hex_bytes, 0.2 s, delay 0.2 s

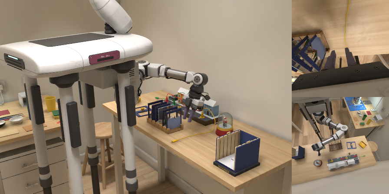R 201 684 1606, -30 95 -8, 59 12 -80, 30. Base. Camera 787, -1 33 95, 100 3 0

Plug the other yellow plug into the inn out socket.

6CF8538A17E96138F8BA0800800800
